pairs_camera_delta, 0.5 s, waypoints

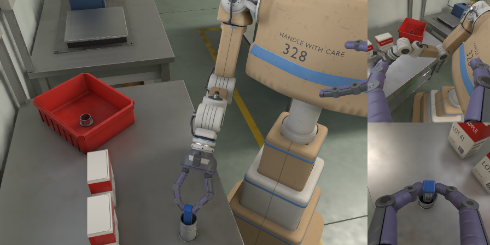R 14 216 834, -23 97 -5, -96 -21 20, 14, tips 0 -15 146, 0 16 146. L 317 -110 658, -69 -10 71, 54 -73 42, 126, tips 0 75 146, 0 -74 147. Camera 860, 0 -73 -68

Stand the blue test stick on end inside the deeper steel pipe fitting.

R: position x=+0 y=+24 z=+23 rotation rx=+0.0 ry=+0.0 rz=+0.0 grip=-14 thumb thumb_x=+0 thumb_y=+14 thumb_z=-6 index index_x=+0 index_y=-22 index_z=-10 | L: position x=+0 y=+0 z=+0 rotation rx=-0.1 ry=+0.0 rz=+0.0
